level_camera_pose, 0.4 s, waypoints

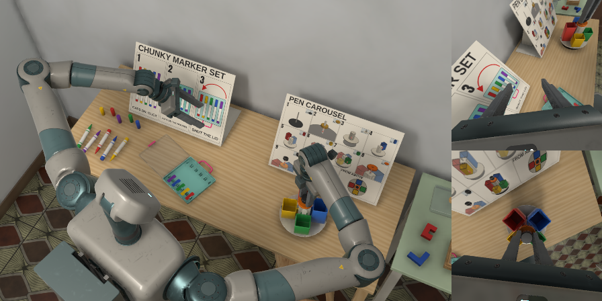R 207 1624 852, 1 100 0, 45 -1 -89, 31. L -153 1561 1162, 64 76 4, 7 0 -100, 80. Base. Camera 1775, -3 84 54, 100 4 0
R552906463501600500545499411031 L462890541564576504507500400080 B500500500

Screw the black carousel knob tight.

R552906463501600500547499412050
